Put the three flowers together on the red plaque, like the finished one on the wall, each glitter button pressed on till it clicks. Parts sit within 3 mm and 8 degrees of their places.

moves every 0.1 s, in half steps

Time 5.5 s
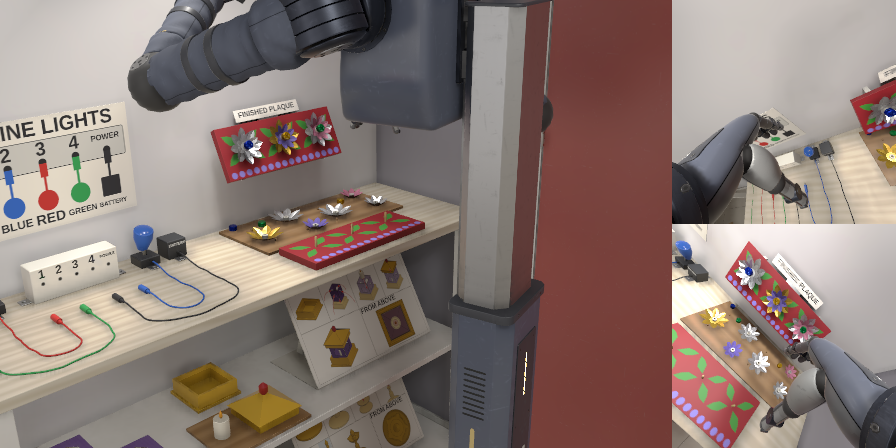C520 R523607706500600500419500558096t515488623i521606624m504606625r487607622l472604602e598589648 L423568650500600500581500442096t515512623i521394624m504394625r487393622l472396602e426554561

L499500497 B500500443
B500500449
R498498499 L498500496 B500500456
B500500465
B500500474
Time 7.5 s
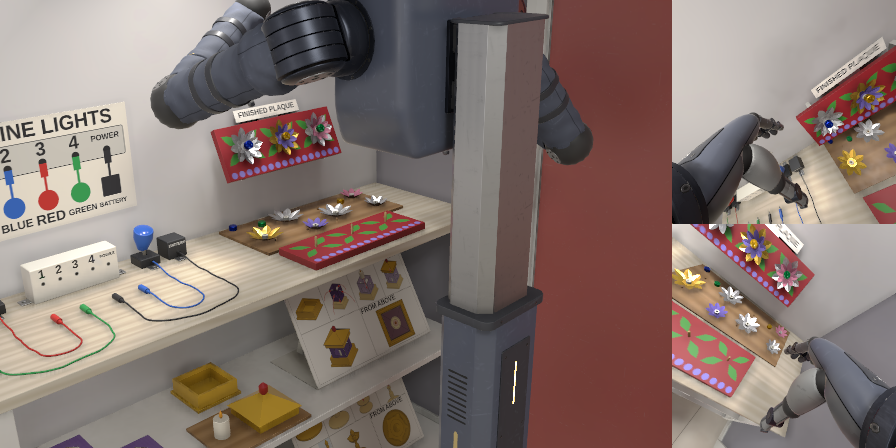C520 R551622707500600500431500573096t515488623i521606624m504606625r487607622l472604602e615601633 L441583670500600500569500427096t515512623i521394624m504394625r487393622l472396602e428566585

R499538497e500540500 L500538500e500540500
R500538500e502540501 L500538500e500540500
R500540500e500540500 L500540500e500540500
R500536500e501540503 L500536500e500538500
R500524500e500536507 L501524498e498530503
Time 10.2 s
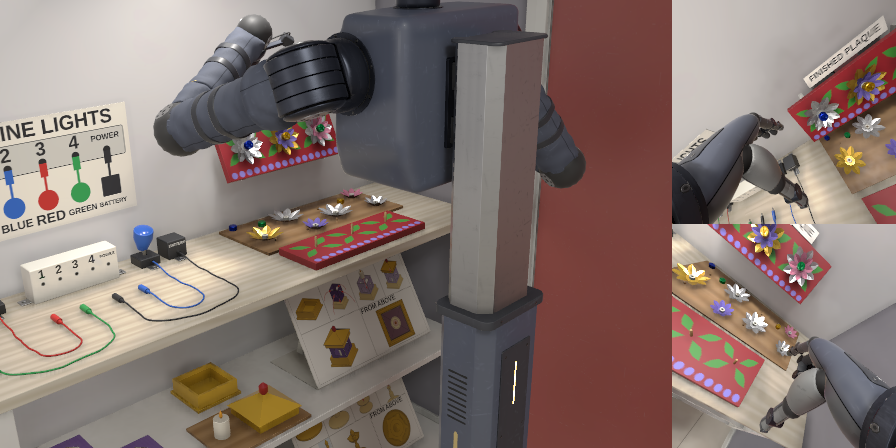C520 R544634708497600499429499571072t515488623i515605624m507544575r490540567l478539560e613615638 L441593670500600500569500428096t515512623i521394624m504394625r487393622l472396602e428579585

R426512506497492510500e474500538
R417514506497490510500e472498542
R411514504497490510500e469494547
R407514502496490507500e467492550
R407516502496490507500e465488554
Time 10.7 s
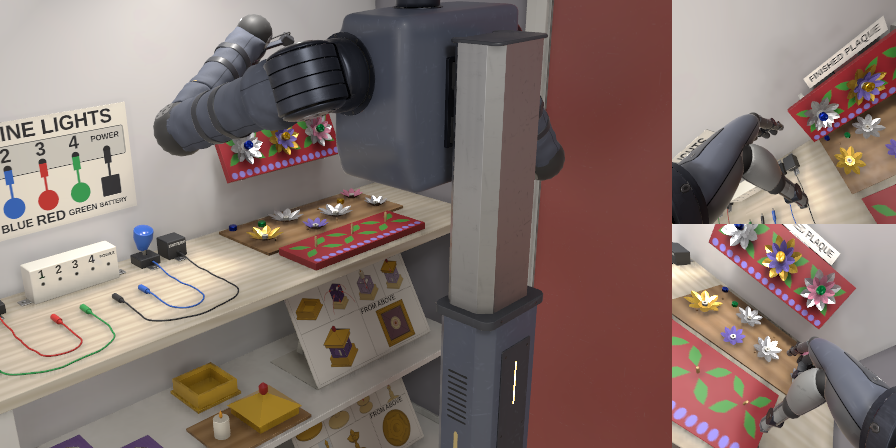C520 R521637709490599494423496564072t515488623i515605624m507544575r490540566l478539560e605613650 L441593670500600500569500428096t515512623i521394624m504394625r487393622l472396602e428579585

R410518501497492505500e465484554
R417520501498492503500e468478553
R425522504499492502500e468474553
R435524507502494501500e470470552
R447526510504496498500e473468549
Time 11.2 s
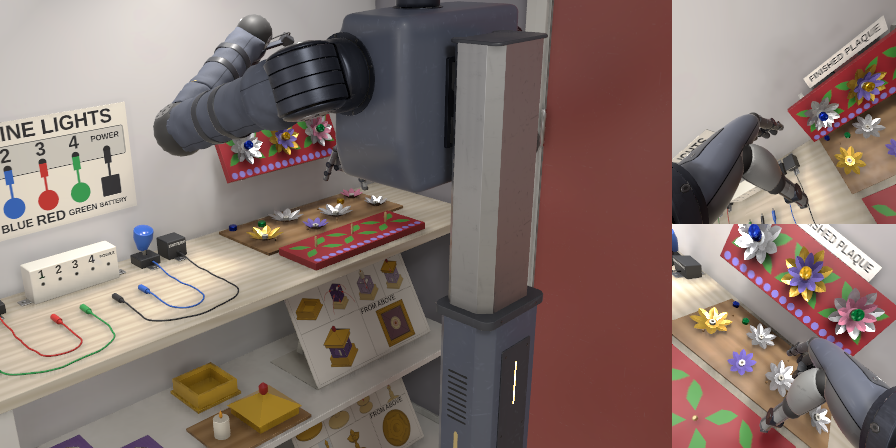C520 R499643710489599491419496558072t515488623i515605624m507544575r490540566l478539560e596607665 L441593670500600500569500428096t515512623i521394624m504394625r487393622l472396602e428579585

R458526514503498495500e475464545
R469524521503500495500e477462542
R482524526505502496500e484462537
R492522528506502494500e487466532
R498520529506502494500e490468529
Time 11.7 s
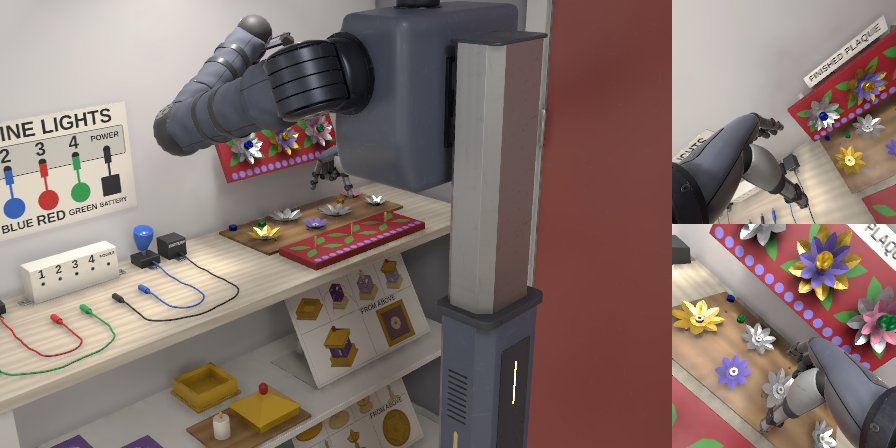C520 R492650716495600495419498558072t515488623i515605624m507544575r490540566l478539560e590597676 L441593670500600500569500427096t515512623i521394624m504394625r487393622l472396602e428579585

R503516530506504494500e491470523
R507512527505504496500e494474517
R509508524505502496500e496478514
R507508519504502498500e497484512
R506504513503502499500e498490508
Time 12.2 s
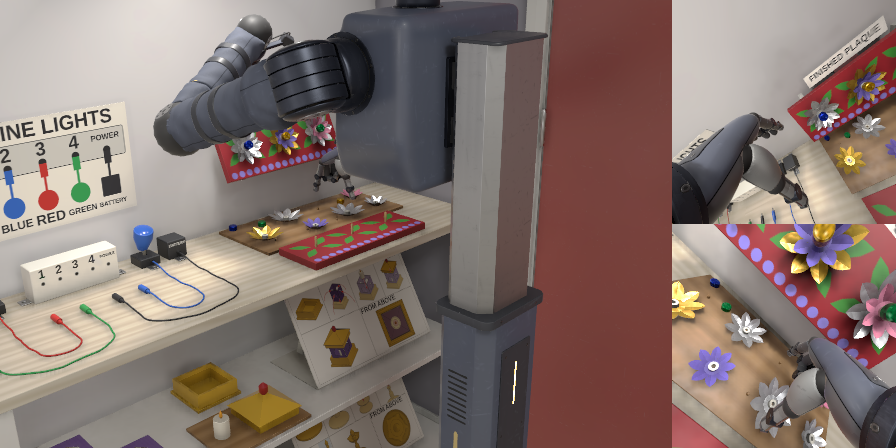C520 R494654723499600500420499560072t515488623i515605624m507544575r490540566l478539560e588591681 L441593670500600500569500427096t515512623i521394624m504394625r487393622l472396602e428579585

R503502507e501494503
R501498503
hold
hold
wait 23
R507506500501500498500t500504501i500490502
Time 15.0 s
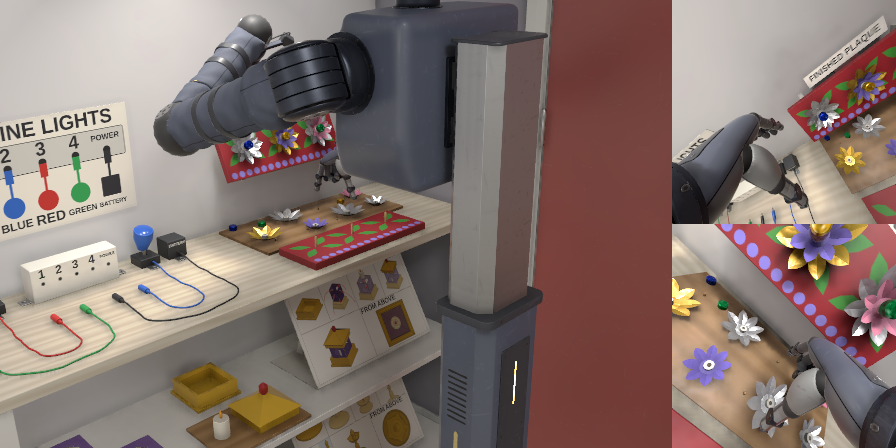C520 R494654724499600500420499561071t515488623i515605624m507544575r490540566l478539560e588590681 L441593670500600500569500427096t515512623i521394624m504394625r487393622l472396602e428579585

R518514502t500512502
R527520502t500508501i500491501
R529522502498502499500t500505500i500496500
R525518501t500503500
R518512502t500505501i500495501m500500499r500500499l501500499
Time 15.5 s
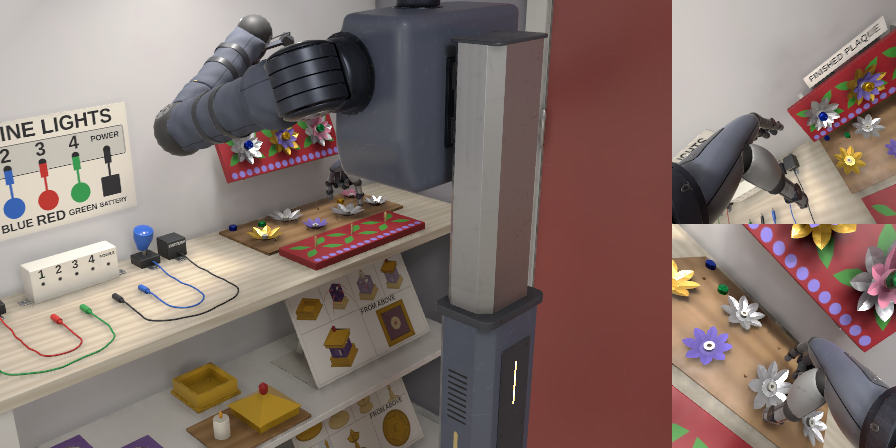C520 R501659725500600500421500561054t515499625i515593625m507544575r490540566l478539560e592590680 L441593670500600500569500427096t515512623i521394624m504394625r487393622l472396602e428579585

Rt500502500i500500499
R500502500t500504500i500495500
Rt500509500i500491500m500500497r500500497l500500498
Rt500499499i500503500m499500500r500500501l500500501
Ri500506500r500500501l500500501
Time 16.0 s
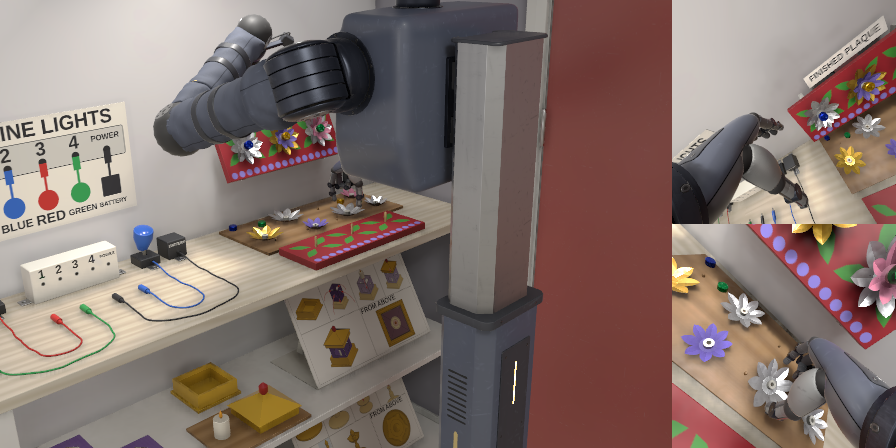C520 R502660725500600500421500561047t515504625i515589626m506544573r490540565l479539559e592590680 L441593670500600500569500427096t515512623i521394624m504394625r487393622l472396602e428579585

hold
Rm500500501
hold
R501500498
R501510498
R503518499
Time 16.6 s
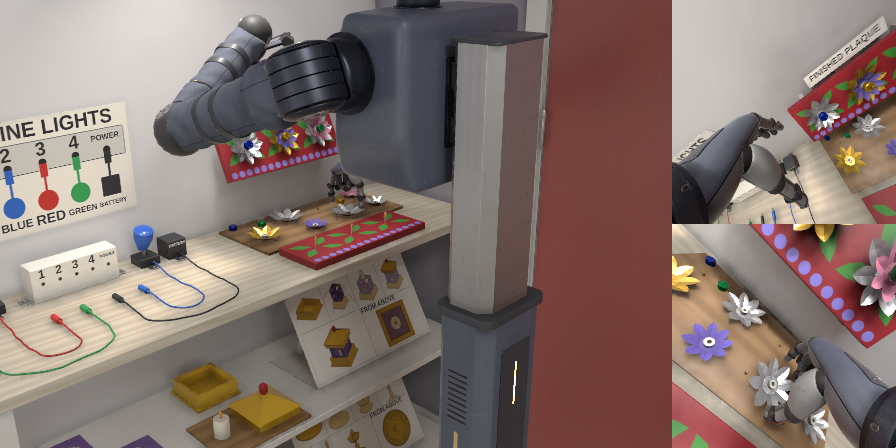C520 R502661725500600500421500561052t515501624i515593626m506544574r490540566l479539560e592590680 L441593670500600500569500427096t515512623i521394624m504394625r487393622l472396602e428579585

R501524498
R500524500
R500520500
R500512500
R501506498
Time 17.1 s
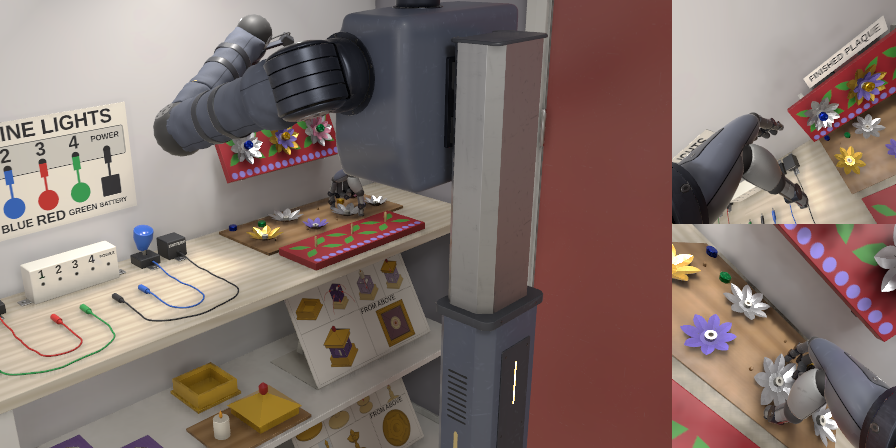C520 R502666725500600500421500561052t515501624i515593626m506544574r490540566l479539560e591593679 L441593670500600500569500427096t515512623i521394624m504394625r487393622l472396602e428579585

hold
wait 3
Rt500507501i500496500
hold
Rt500506500i500496500
Rt500503500i500496500
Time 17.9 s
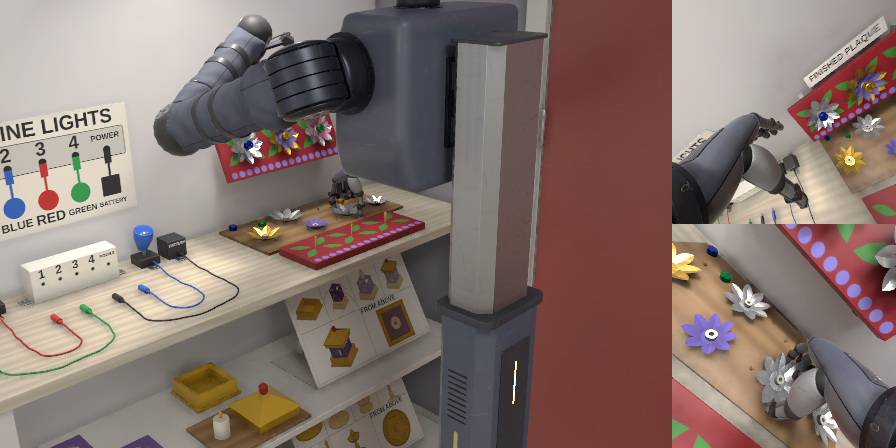C520 R502666724500600500421500561044t515507625i515589626m506544574r490540566l479539560e591593679 L441593670500600500569500427096t515512623i521394624m504394625r487393622l472396602e428579585

Rt500503500i500496500
Rt500501500i500499500
Rt500503500i500498500m500500498r500500498l500501498
Rt500504500m500500497r500500497
R500494500i500497500m500500497l500500498
R500484500m500500497r500501498l500500498
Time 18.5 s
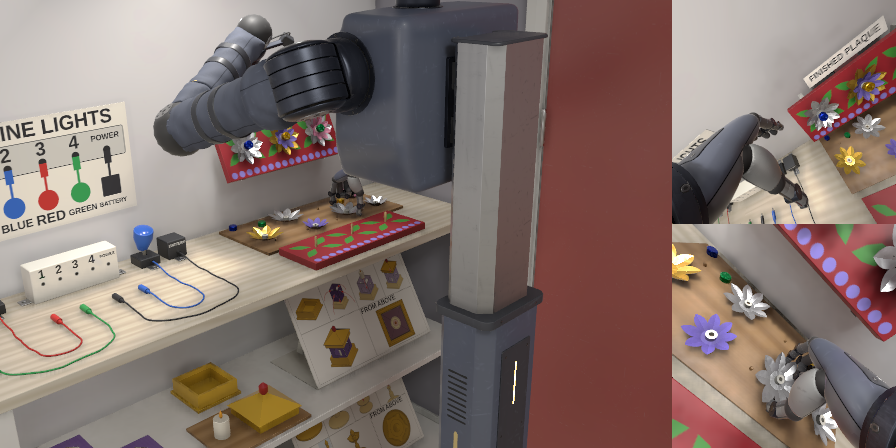C520 R502665725500600500421500561042t515509624i515588625m506544571r490540563l479539557e591593679 L441593670500600500569500427096t515512623i521394624m504394625r487393622l472396602e428579585

R500468500i500497500
R500452500
R505444496
R514448485500506500500
R527462472500516500500
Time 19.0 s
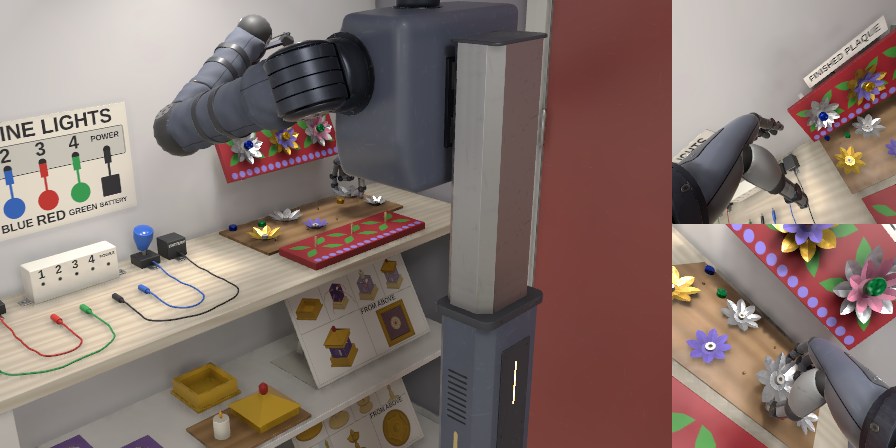C520 R504653722500600500423500564042t515509624i515587625m506544570r490541562l478540556e596588680 L441593671500600500569500427096t515512623i521394624m504394625r487393622l472396602e428579585

R538480460500526500500
R544492454500532500500
R548498452500534500500
R550500449500536500500
R550500449498536499500
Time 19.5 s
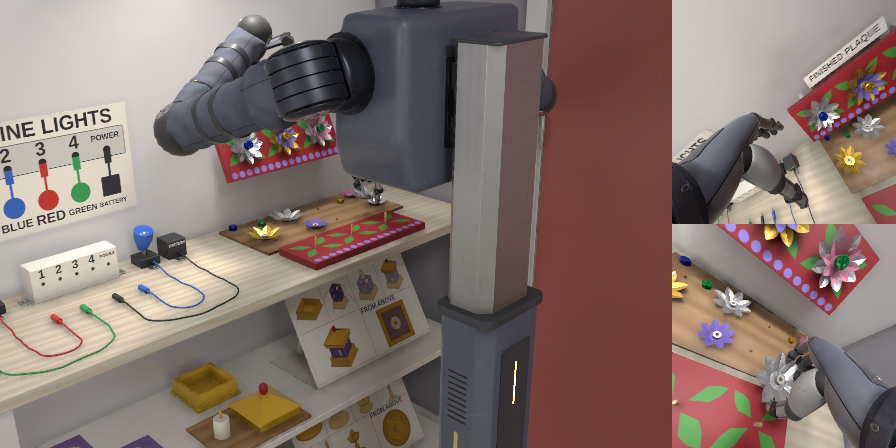C520 R517651710500600501446499584042t515509624i515587625m506544570r490541562l478540556e607585675 L441593670500600500569500427096t515512623i521394624m504394625r487393622l472396602e428579585

R545500453498532499500e528488489
R540500461500528500500
R530504469500522500500
R521512478498514499500
R511518486498506499500
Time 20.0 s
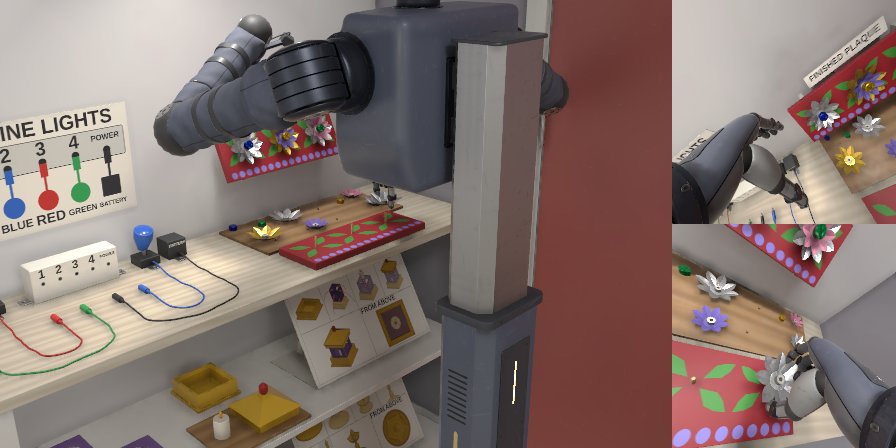C520 R525652701500600500465500594042t515509624i515587625m506544570r490541562l478540556e613584673 L441593670500600500569500427096t515512623i521394624m504394625r487393622l472396602e428579585

R504520493498502499500
R501516498
R500508500
hold
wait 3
R501502498
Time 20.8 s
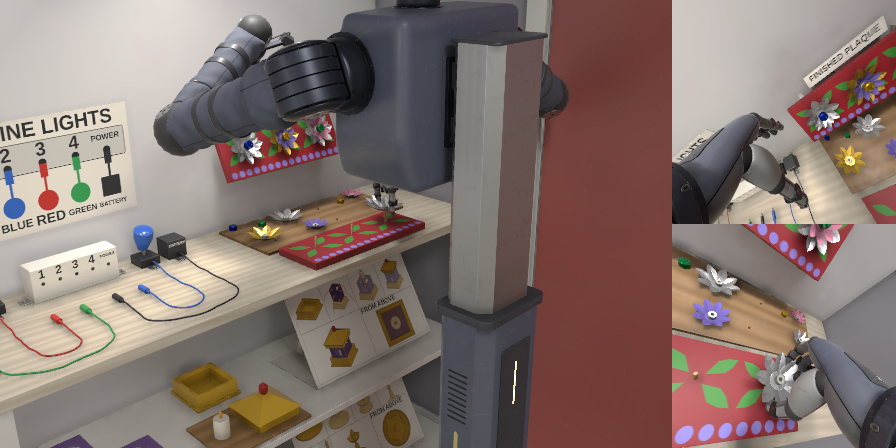C520 R526655700500600500465500594042t515509624i515587625m506544570r490541562l478540556e613585672 L441593670500600500569500427096t515512623i521394624m504394625r487393622l472396602e428579585

R502504497
R502506497
R501508498
R500508500
R500508500
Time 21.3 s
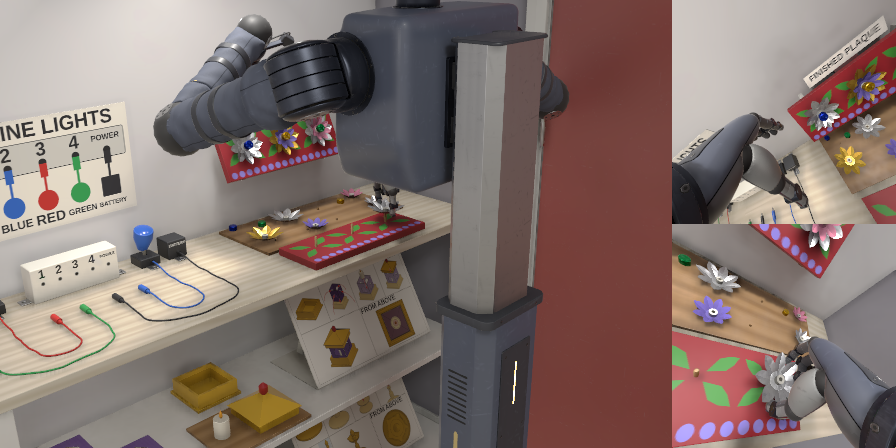C520 R526657700500600500465500594042t515509624i515587625m506544570r490541562l478540556e613586672 L441593670500600500569500427096t515512623i521394624m504394625r487393622l472396602e428579585

hold
hold
hold
hold
hold
R500504500
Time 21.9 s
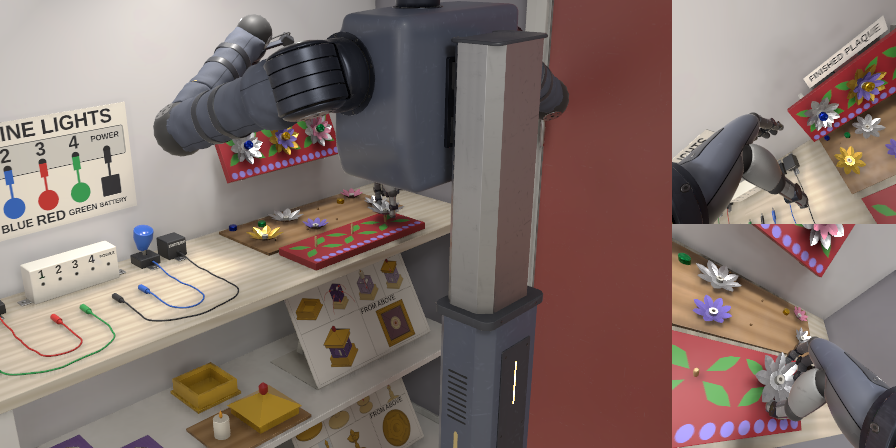C520 R526657700500600500465500594042t515509624i515587625m506544570r490541562l478540556e613586671 L441593670500600500569500427096t515512623i521394624m504394625r487393622l472396602e428579585

R500508500
R499512497
R499516497
R500518500
R500516500500502500500
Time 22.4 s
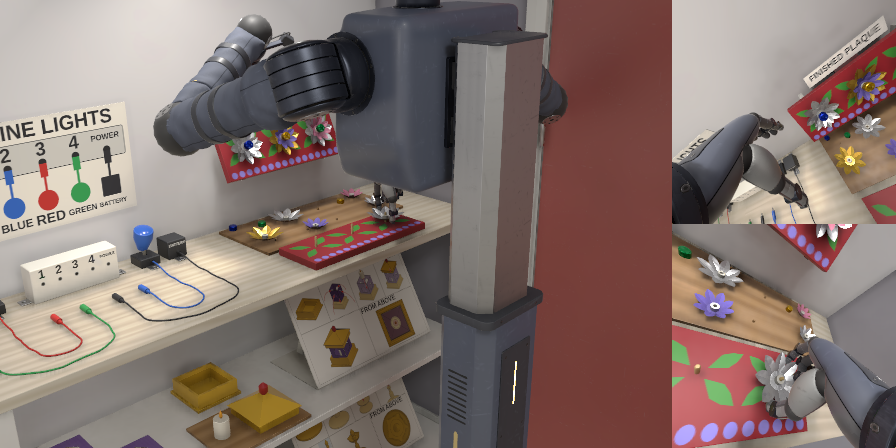C520 R526661700500600500465500594042t515509624i515587625m506544570r490541562l478540556e612588671 L441593670500600500569500427096t515512623i521394624m504394625r487393622l472396602e428579585

R500512500
R500508500
R500504500
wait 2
Rr500500499
Rt500501500i500499500r500500499
Rt500499500i500501500r500500501
Rt500498500i500502500r500500501
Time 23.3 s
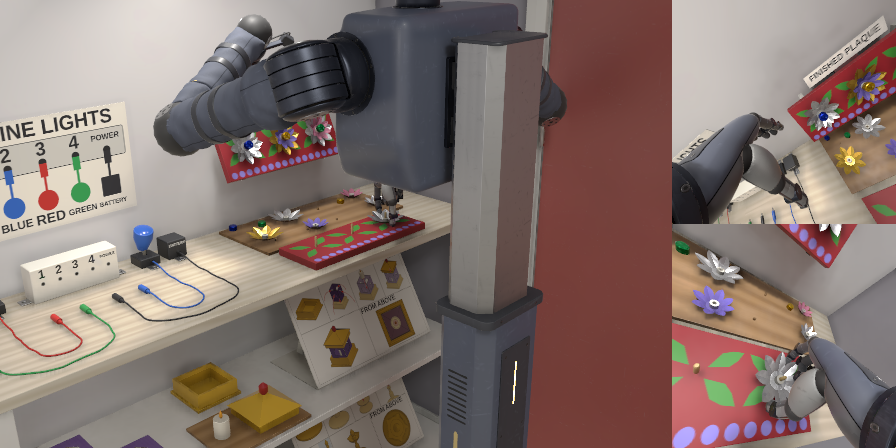C520 R526663700500600500466500594043t515508624i515588625m506544570r490541562l478540556e612589670 L441593670500600500569500427096t515512623i521394624m504394625r487393622l472396602e428579585

Rt500496500i500504500
Rt500495500i500505500
Rt500491500i500507500m500500502r500500502l500500502
Rm500500503
Rt500495500m500500504
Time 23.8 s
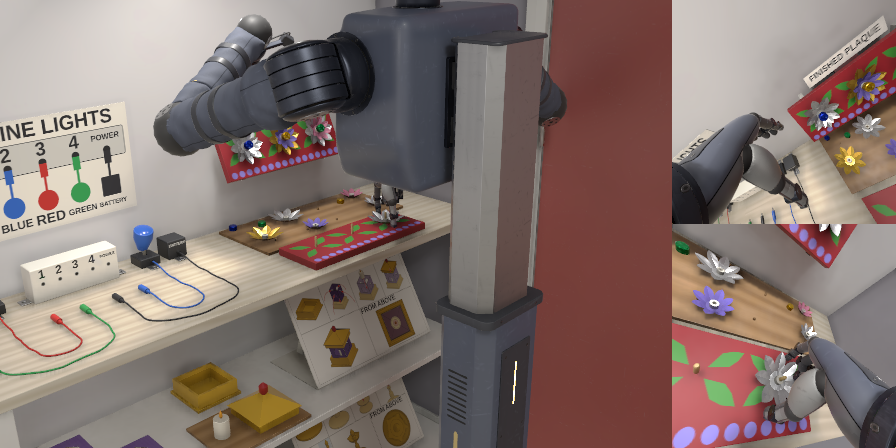C520 R526663700500600500466500594056t515499625i515596625m506544571r490541564l478540558e612589670 L441593670500600500569500427096t515512623i521394624m504394625r487393622l472396602e428579585

Rr500499502l500500501
hold
Rl501500501
R498496499
R498484499
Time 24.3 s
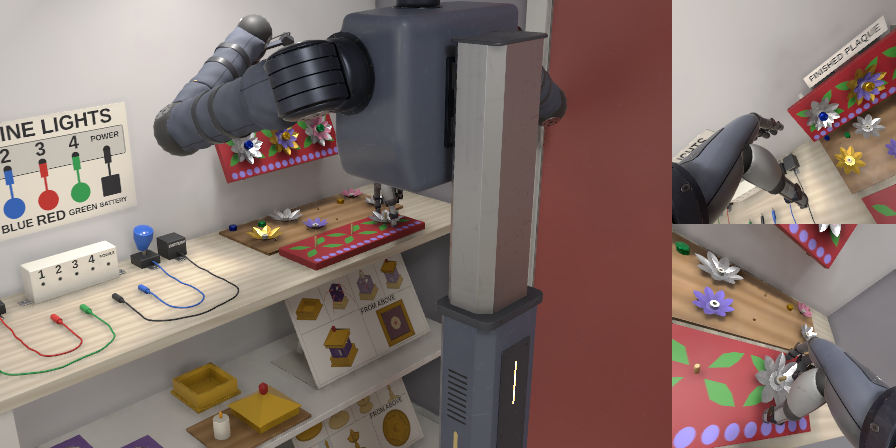C520 R526662700500600500466500594058t515497625i515597625m506544574r490540566l479539559e612589670 L441593670500600500569500427096t515512623i521394624m504394625r487393622l472396602e428579585

R500472500
R498460499
R492454498
R473462495
R451478489499500502500
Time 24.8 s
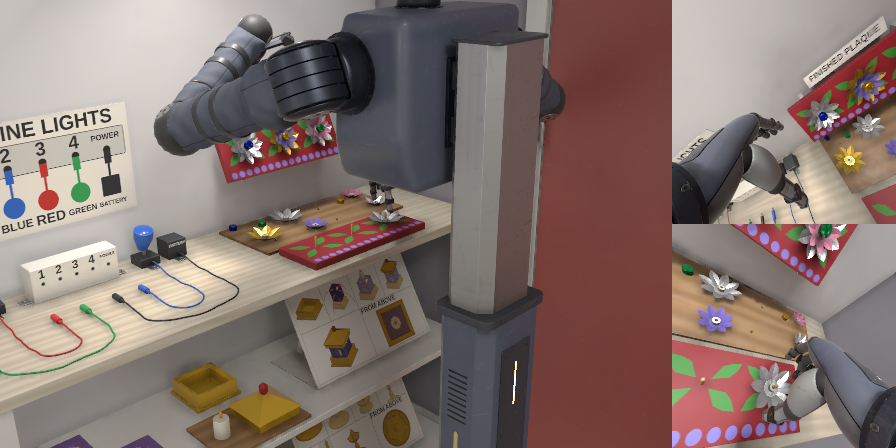C520 R522652699499600500466500594058t515497625i515597625m506544574r490540566l479539559e611587672 L441593670500600500569500427096t515512623i521394624m504394625r487393622l472396602e428579585

R429492485498500503500e446542507 L498500499
R414500483497500505500e430550507
R404502481499500506500
R400504479500500504500
R400502479500500504500
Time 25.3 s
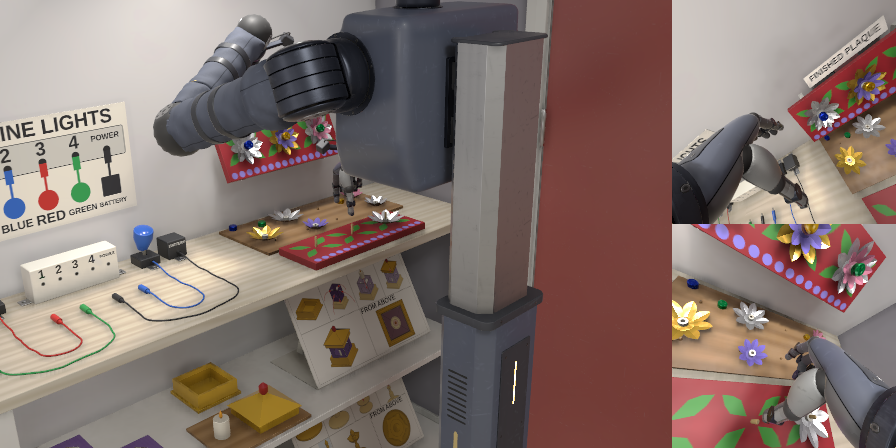C520 R497653694495600498466500594058t515497625i515597625m506544574r490540566l479539559e592601673 L441593670500600500569500428096t515512623i521394624m504394625r487393622l472396602e428579585

R402502480499500506500
R402502480499500506500
R402502480499500506500e409522491
R402502480500500504500e410514490
R403500478500500504500e411512485
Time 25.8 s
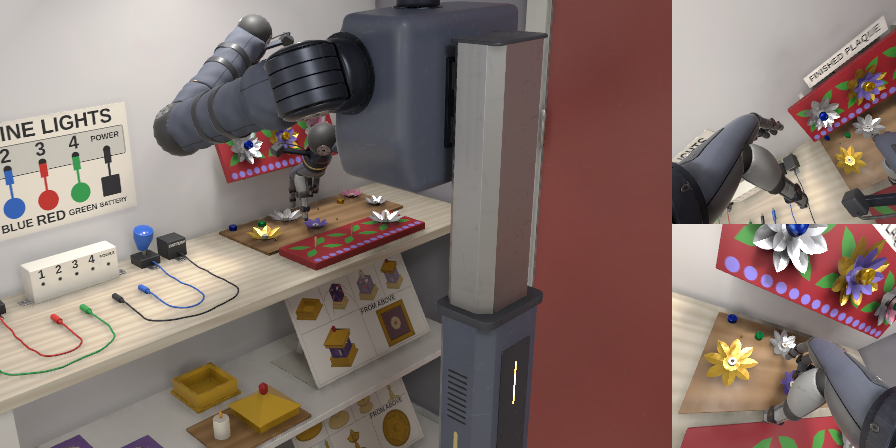C520 R470653689491600496466500594058t515497625i515597625m506544574r490540566l479539559e567609670 L441593670500600500569500428096t515512623i521394624m504394625r487393622l472396602e428579585

R408500479499500506500e417508482
R417504482500500507500
R437514488
R457522490501500503500
R477524495499500502500
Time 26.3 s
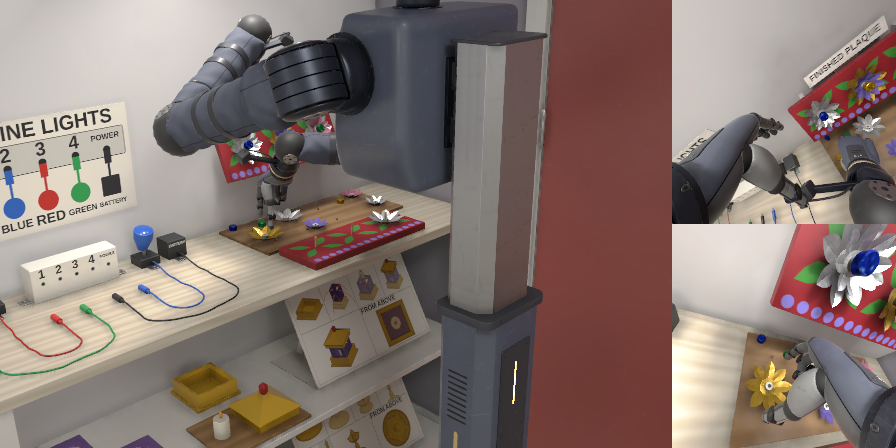C520 R452657685487599496466500594058t515497625i515597625m506544574r490540566l479539559e549610665 L441593670500600500569500428096t515512623i521394624m504394625r487393622l472396602e428579585

R492522498
hold
hold
R502500501
hold
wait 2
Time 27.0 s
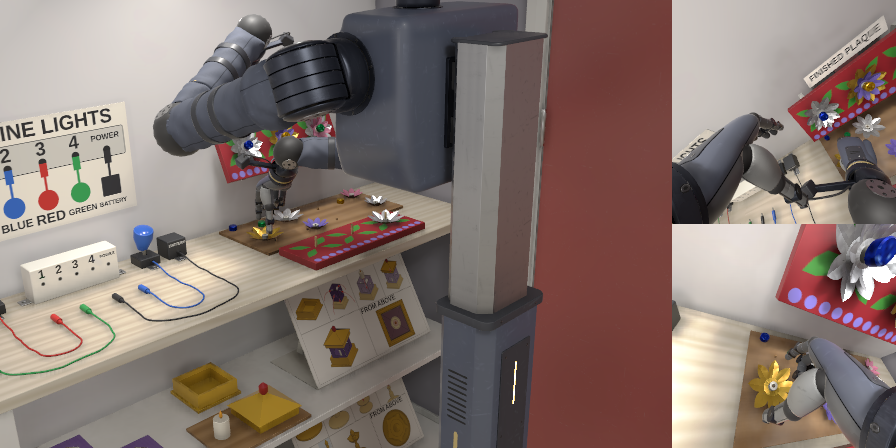C520 R452659685487599495466500594058t515497625i515597625m506544574r490540566l479539559e548611664 L441593670500600500569500427096t515512623i521394624m504394625r487393622l472396602e428579585

R501510498t500502500i500497500
R503520499t500510501i500489501m500500499r500500499l500500499
R503526499t500502500i500497500m500499500r499500500l500500501
R500526500t500511501i501490501m500500498r500500498l500500499
R500522500t500497499i500504499m500500501r500500501l500500501
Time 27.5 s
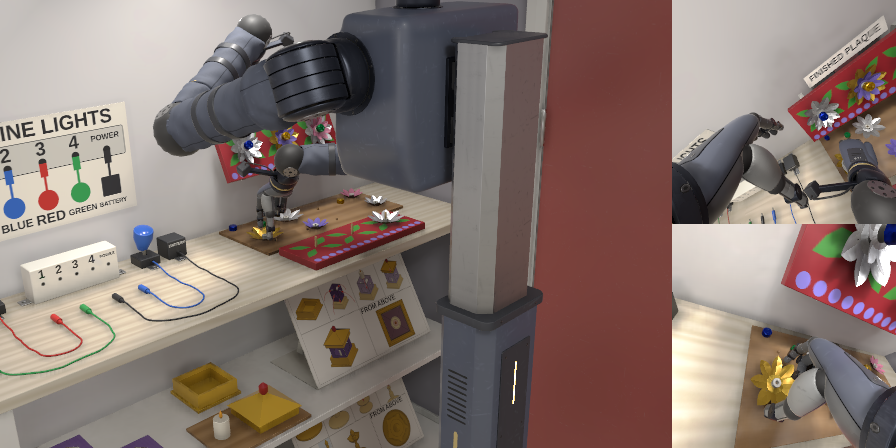C520 R452664685487599495466500594048t515503625i515589626m506543573r490540565l479539559e548612662 L441593670500600500569500427096t515512623i521394624m504394625r487393622l472396602e428579585

R500514500
R500508500t500494499r500500501
R500502500t500498500i500502500
hold
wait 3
Rt500504500i500495500
